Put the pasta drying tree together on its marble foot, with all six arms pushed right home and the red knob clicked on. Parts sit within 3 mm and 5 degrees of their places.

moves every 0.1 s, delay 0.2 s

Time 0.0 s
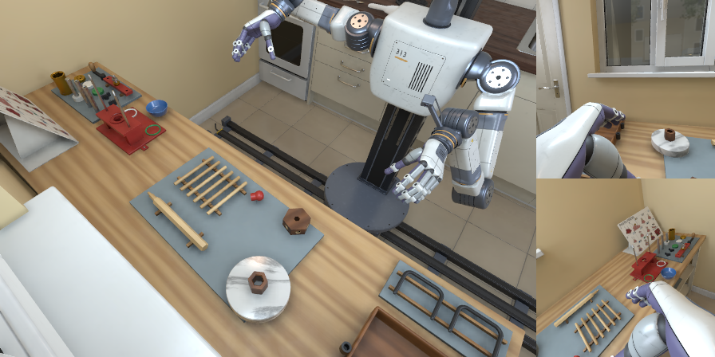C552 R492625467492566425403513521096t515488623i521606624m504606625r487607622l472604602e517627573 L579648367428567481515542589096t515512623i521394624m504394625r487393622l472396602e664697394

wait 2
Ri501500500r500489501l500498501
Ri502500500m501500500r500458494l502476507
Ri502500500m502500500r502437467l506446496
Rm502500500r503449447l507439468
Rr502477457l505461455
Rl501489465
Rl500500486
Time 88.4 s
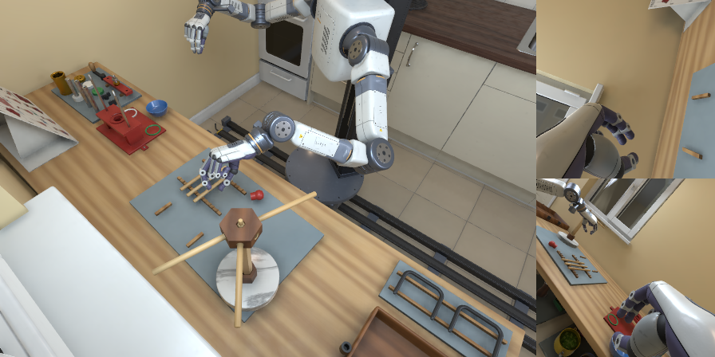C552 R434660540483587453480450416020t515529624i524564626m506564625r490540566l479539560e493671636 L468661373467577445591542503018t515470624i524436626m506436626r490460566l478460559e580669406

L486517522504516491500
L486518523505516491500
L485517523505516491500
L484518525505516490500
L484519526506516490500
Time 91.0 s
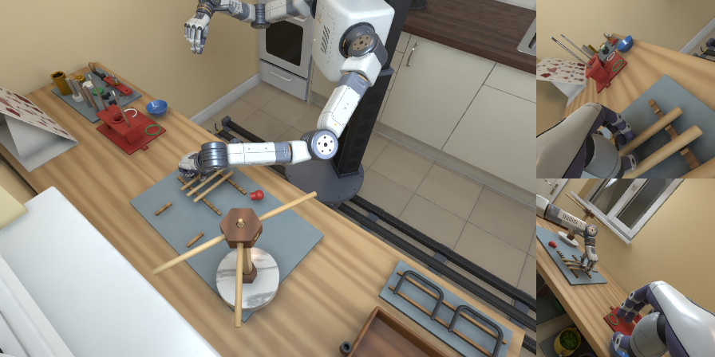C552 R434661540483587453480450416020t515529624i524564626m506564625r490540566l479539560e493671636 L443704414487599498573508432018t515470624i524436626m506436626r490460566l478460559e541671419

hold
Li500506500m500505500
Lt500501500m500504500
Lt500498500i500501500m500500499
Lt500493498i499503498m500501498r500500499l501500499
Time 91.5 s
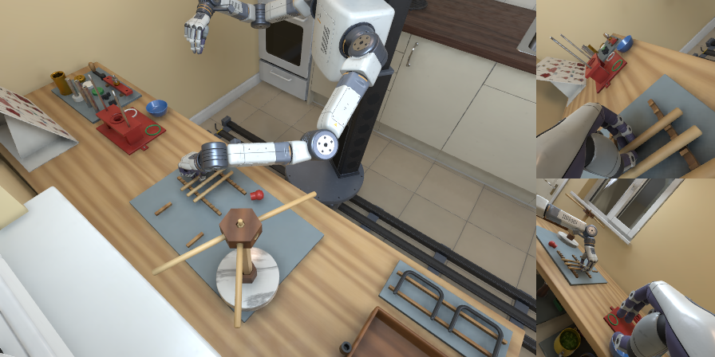C552 R434660540483587453480450416020t515529624i524564626m506564625r490540566l479539560e493671636 L443704414487599498573508432010t515467625i524442626m506442625r490460566l478460559e541671419

Lt501490497m500501499r500500497l501500497
Li499504498m500503499
Lt501493498m500504499r500500497
Li499505499r500500497l500500498
Ll500500498
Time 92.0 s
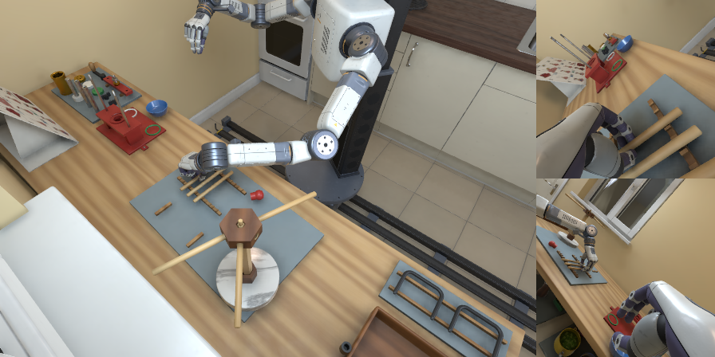C552 R434660540483587453480450416020t515529624i524564626m506564625r490540566l479539560e493671636 L443704414487599498573508432008t515465624i524442625m506442625r490460563l479460556e541671419

Lr500500497l500499498
hold
Lr500499498l500499498
hold
hold
Lr500499498l500499499
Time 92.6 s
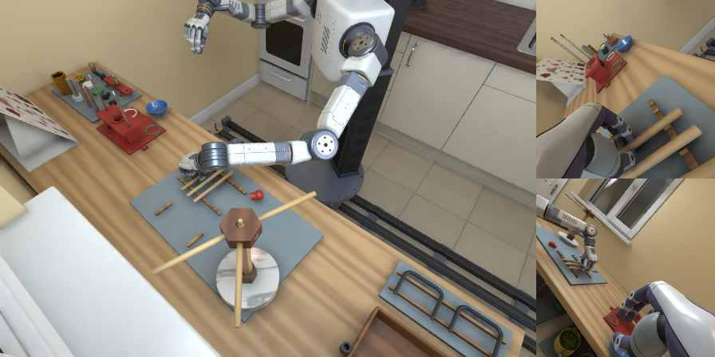C552 R434660540483587453480450416020t515529624i524564626m506564625r490540566l479539560e493671636 L443704414487599498573508432008t515465624i524442626m506442625r490459559l478459553e541671419

hold
hold
L500490500r499498499
L500479498500499500500
L501470492500494502500
L502466486500489503500
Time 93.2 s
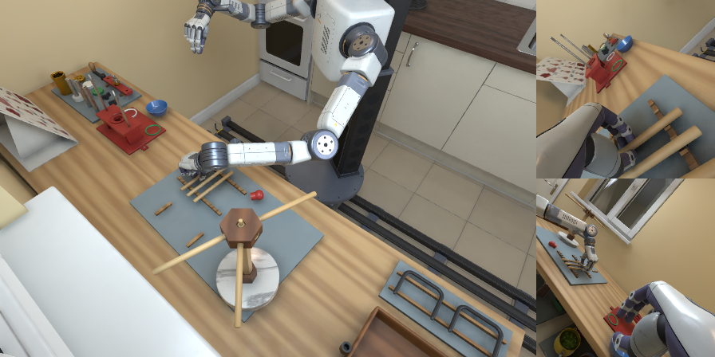C552 R434661540483587453480450416020t515529624i524564626m506564625r490540566l479539560e493671636 L443703414487599498573508432008t515465624i524442626m506442625r490458557l478458552e541670418

L503464477500485504500
L504464471500482505500
L505467469500481506500
L506470470499481506500
L506471469499481506500
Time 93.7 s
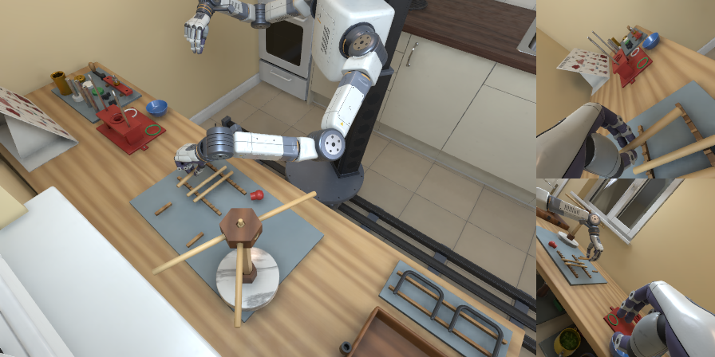C552 R434660540483587453480450416020t515529624i524564626m506564625r490540566l479539560e493671635 L444685405482598495585513449008t515465624i524443626m506442625r490457556l478458552e546666413

L507472471499481506500
L507473472499481506500
L508475473498482506500
L508476474498482506500
L508477475498482506500
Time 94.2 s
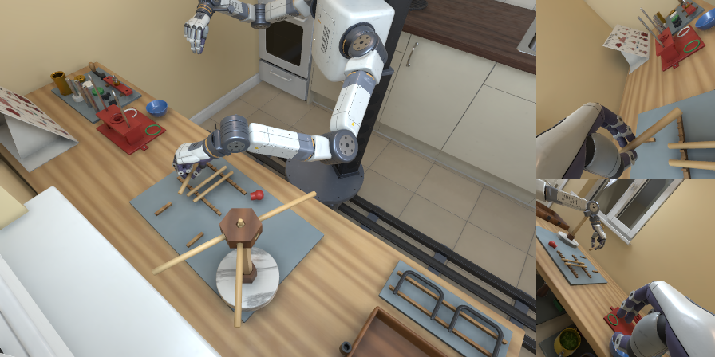C552 R434660540483587453480450416020t515529624i524564626m506564625r490540566l479539560e493671635 L447670389475596486595522480008t515465624i524443626m506442625r490457556l478458552e553662408

L508478476498481506500
L508479476497481506500
L508479477497482507500
L508480477497482507500
L508481478497482507500
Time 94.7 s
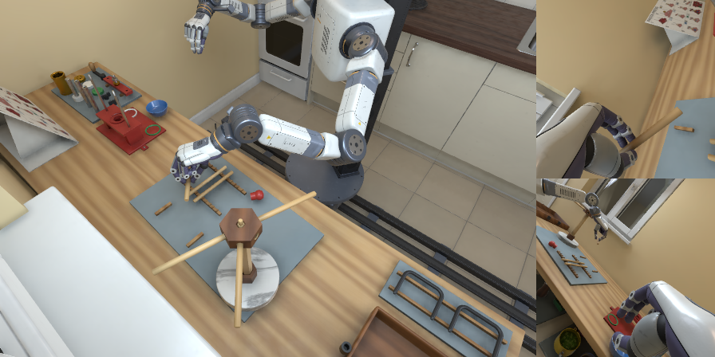C552 R434660540483587453480450416020t515529624i524564626m506564625r490540566l479539560e493671636 L451657374471591472593534514008t515465624i524443626m506442625r490457556l478458552e558660406

L508481478498482507500
L508481478498482507500
L508483479497482507500
L508483478496482507500
L508484478497482507500e494497501
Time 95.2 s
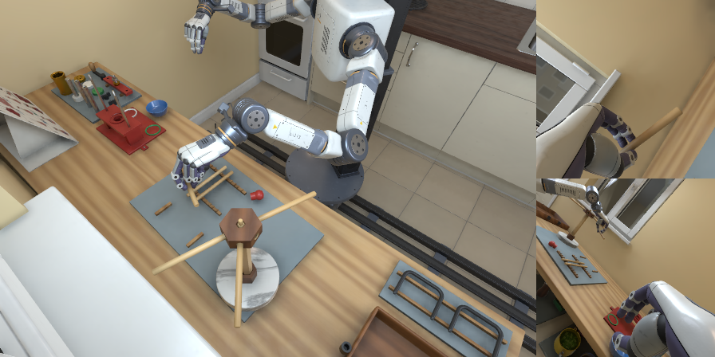C552 R434660540483587453480450416020t515529624i524564626m506564625r490540566l479539560e493671636 L455646362471586458578547541008t515465624i524443626m506442625r490457556l478458552e557659406

L508485478497482508500
L508487479497482508500
L509490481497483508500
L509493483497484507500
L508497487498488506500
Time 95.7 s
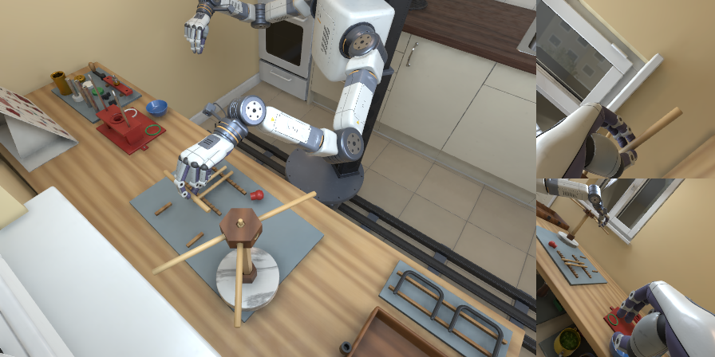C552 R434660540483587453480450416020t515529624i524564626m506564625r490540566l479539560e493671636 L459639351474580446557558559008t515465624i524443626m506442625r490457556l478458552e554659406

L506500491498492504500
L504502495499495502500
hold
hold
hold
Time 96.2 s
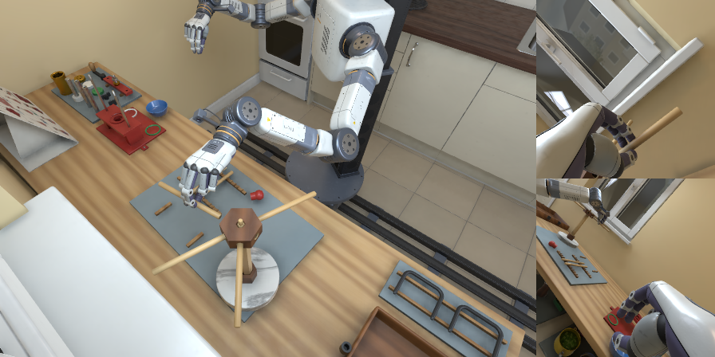C552 R434660540483587453480450416020t515529624i524564626m506564625r490540566l479539560e493671636 L463637344478576439539564566008t515465624i524443626m506442625r490457556l478458552e552660408

L503499498
L506499495500499499500
L508500494
L507500495
L507500496
